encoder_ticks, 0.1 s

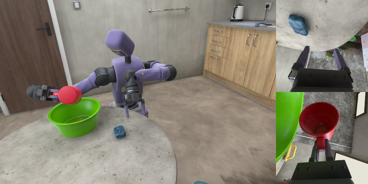R joints -4 60 68 87 145 -80 3, 341 -392 190, 71 70 11, -42 29 86, 14. L joints 120 6 -84 93 67 -90 -90, 471 -75 83, 56 -8 -83, -2 99 -10, 68. Torso joints 50. Camera 1130 -261 525, -86 27 -44, 32 95 -5
1997,2735,2822,3043,3700,1141,2085,14,3416,2111,1094,3109,2813,1021,1022,68,50

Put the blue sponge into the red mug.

1998,2735,2821,3043,3700,1141,2085,1,3444,2031,1068,3088,2748,1020,1037,68,50
